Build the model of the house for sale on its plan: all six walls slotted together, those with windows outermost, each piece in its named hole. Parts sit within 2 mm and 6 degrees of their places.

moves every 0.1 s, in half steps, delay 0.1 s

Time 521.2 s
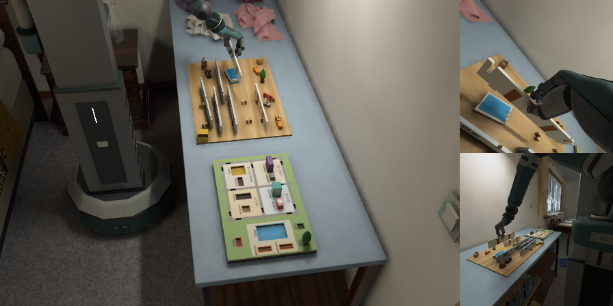C546 R507769648506599485599496515000t515539624i525554626m507555626e422648651

B481500500
B473500500
B465500500
Rt503520492 B458500500
B452500500
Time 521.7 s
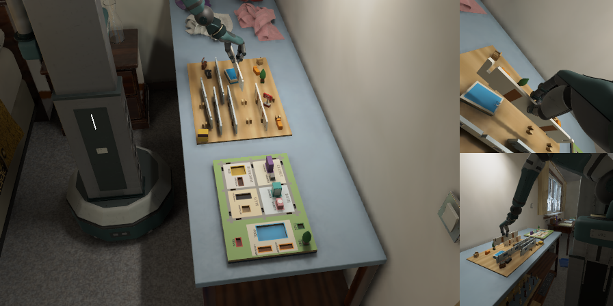C546 R509769636506599485599496514000t515539624i525554626m507555626e424648640

B446500500
B441500500
B435500500
B431500501
B428500501
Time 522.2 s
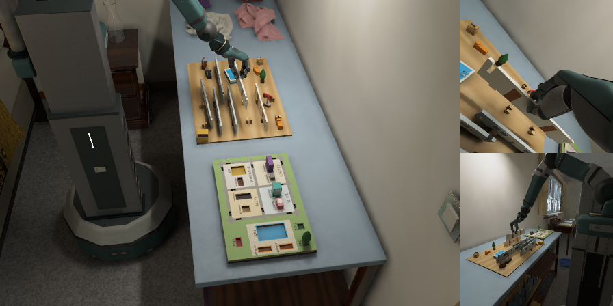C546 R513769606506599485599496514000t515539624i525554626m507555626e427648612

B426500500
B425500500
B424500500
B424500500
B425500500
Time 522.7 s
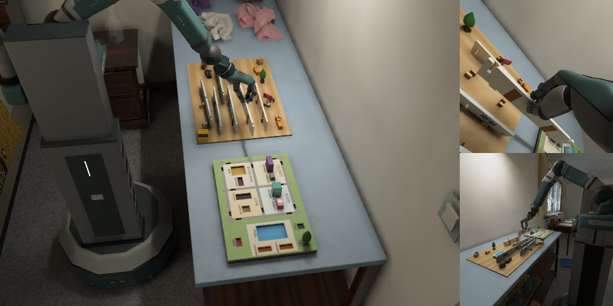C546 R518769569506599485599496515000t515539624i525554626m507555626e432648575

B427500500
B429500501
B434500500
B438500500
B444500500
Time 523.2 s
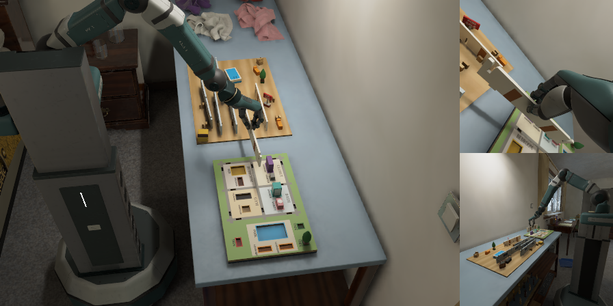C546 R522769533506599485599496515000t515539624i525554626m507555626e437648538

B449500501
B455500500
B462500500
Rt504520492 B470500500
B478500500
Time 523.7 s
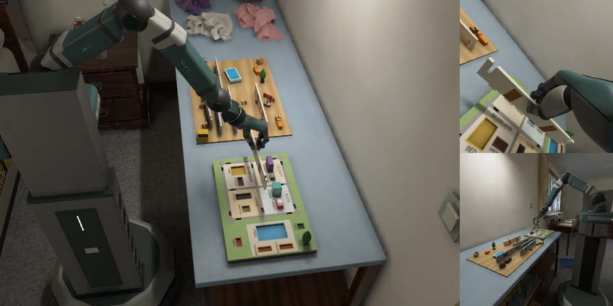C546 R525769509506599486599496515000t515539624i525554626m507555626e440648513

B485500500
hold
hold
hold
hold
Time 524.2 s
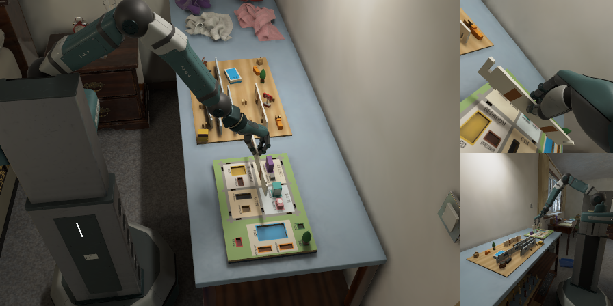C546 R526769505506599485599496515000t516539624i525554626m507555626e441648507

hold
hold
hold
R502502482498502496500
R504510463497504494500
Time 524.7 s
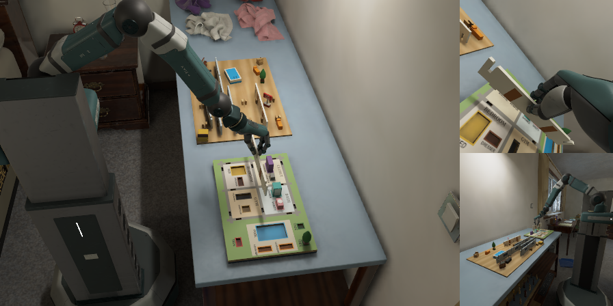C546 R526769505507599485599496515000t516539624i525554626m507555626e441648507

R504538461497504494500
R503566475
R501582488
R499576494
R498548496
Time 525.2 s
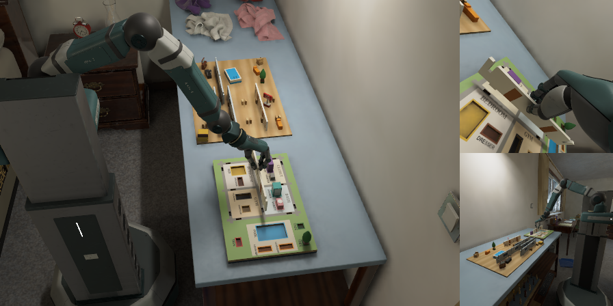C546 R527783498509598483599493513000t516539624i525554626m507555625e446656503

hold
hold
R500498500500500500500
R500500500
R500506500i496489495
R500510498
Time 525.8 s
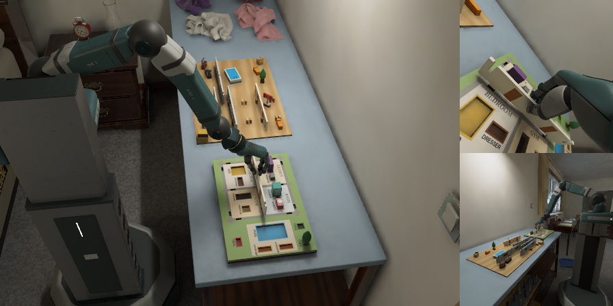C546 R527787497509598483599493512000t516539624i525554626m507555625e448661503

R500512498
R500510500
R500508500
R500506500
R500508498502502500500
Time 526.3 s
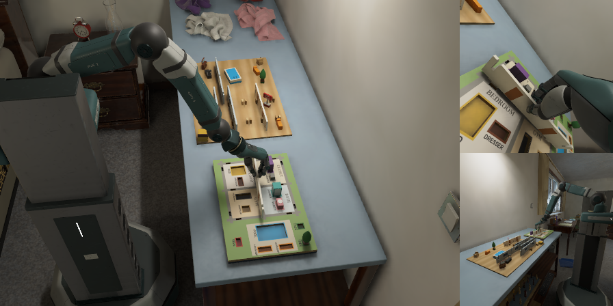C546 R527789497509598483599493512000t516539624i523554626m507554625e449663503

R500512498504504500500
hold
hold
R498496498500500502500
R498484498
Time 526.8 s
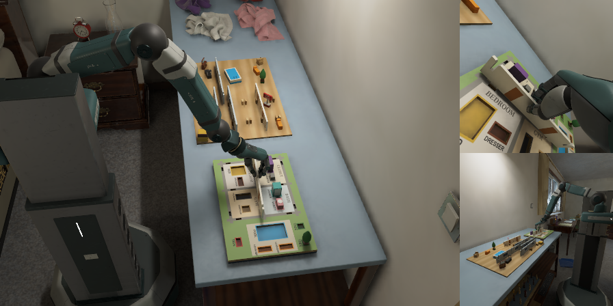C546 R527789497510598484599492510000t516539624i523554626m507554625e449663503

R500484498
R500490500
hold
hold
R500478500
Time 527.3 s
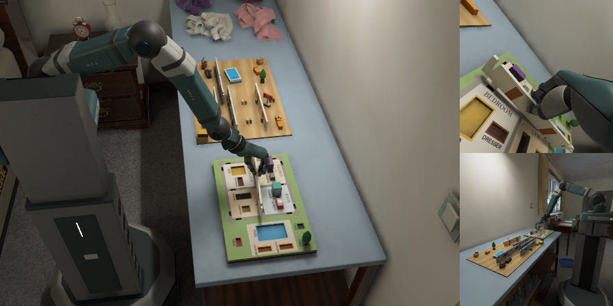C546 R527787497509598485599492510000t516539624i523554626m507554625e448661503

R498454500
R499428506t502520492i499489496
R498420516500496500500
R495434545498490500500
R489462568498484502500
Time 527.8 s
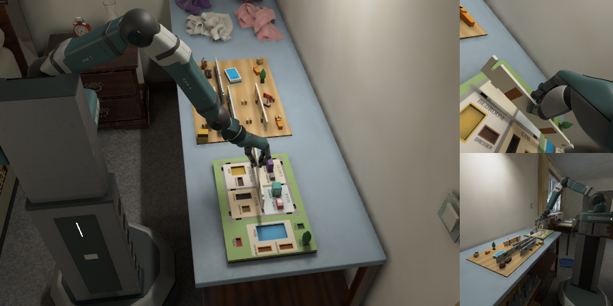C546 R527774499509598485599492511000t516539624i524554626m507554625e443652504

R492484553498488502500
R496496523
hold
hold
B500500501
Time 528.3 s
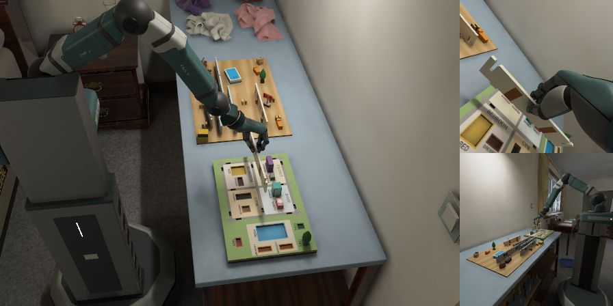C546 R525769508510598484598493519000t516539624i525554626m507554625e441648508

B500500504
B500500506
hold
hold
hold
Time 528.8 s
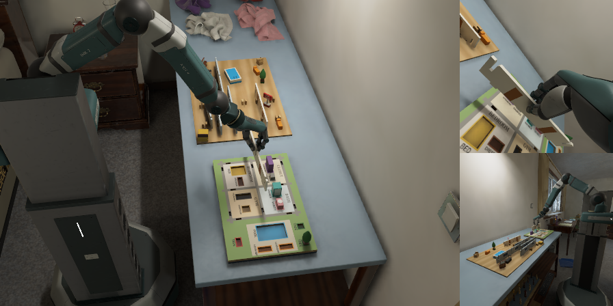C546 R525769510510598484598493520000t516539624i525554626m507554625e440648509

R504500477498502500500
R507504453498506498500
R507530441498508498500
R506560445498506498500
R504582465498504498500
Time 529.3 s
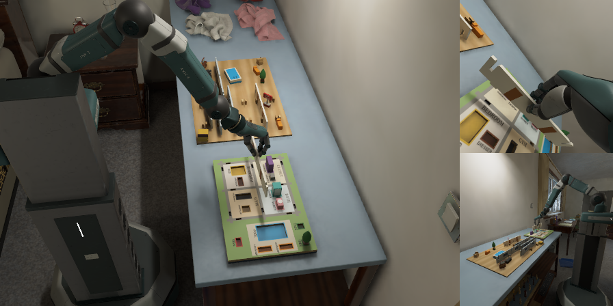C546 R526771502510598483598493516000t516539624i525554626m507554625e442650506

R502582484
R499554494
hold
hold
hold
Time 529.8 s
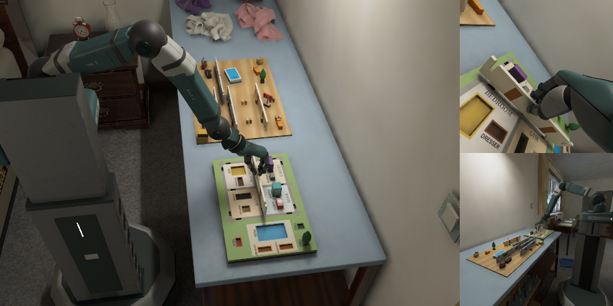C546 R527787497510598482599492515000t516539624i525554626m507554625e448661503

hold
R500506500
R500512500
R500514500
R500510500
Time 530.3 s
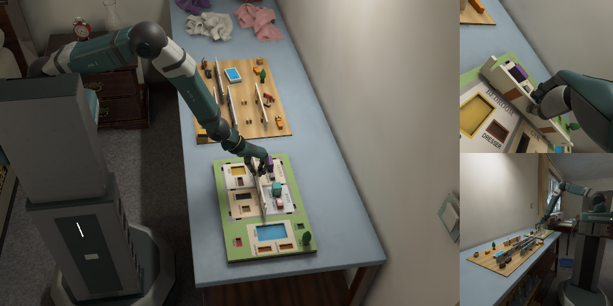C546 R527788497511598482599492515000t516539624i525554626m507554625e448662503

R500508500
R500506500
R500508500502502500500
R500508498502504500500
hold
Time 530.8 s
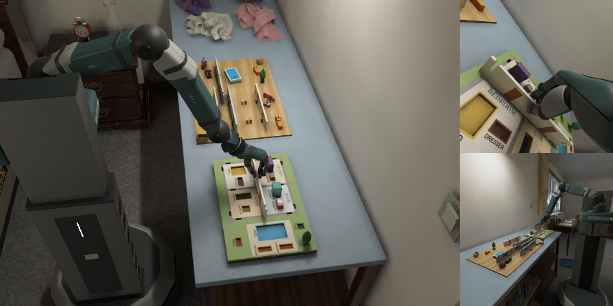C546 R527790497510598482599492514000t516539624i525554626m507554626e449664503

hold
hold
Rt501515495i497492497m499493496
Rt500505499i499497499m500497499
Rt500499500i500501500m500501500
Rt500497500i501503500m500503500
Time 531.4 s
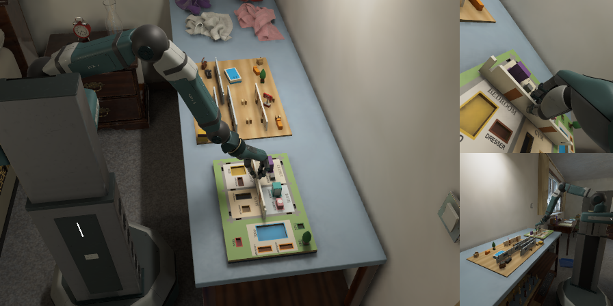C546 R527791497510598483599492513001t516538625i524554626m507554626e449664503

Rt500496500i500505500m500505500
Rt500495499i500507499m500506499
Rt500497500i499505500m500504500
Rt500499500i499502500m499501500
hold
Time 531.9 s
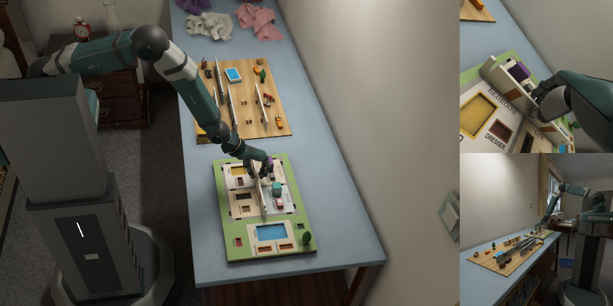C546 R527791497510598483599492513013t515533624i524561625m507561625e449664503

Rt500501500
R500496500
R500488500
R500476500
R500466500
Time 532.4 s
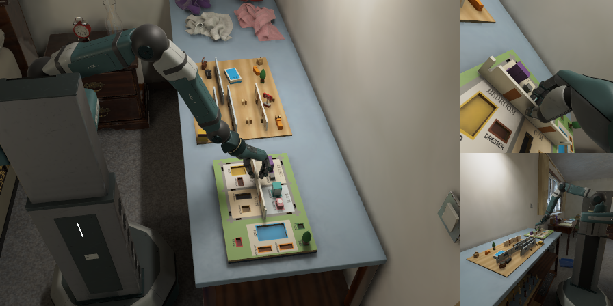C546 R527790497510598483599492513012t515533625i524561626m506560625e449664503

R498462500
R500474500
R500490500
hold
hold
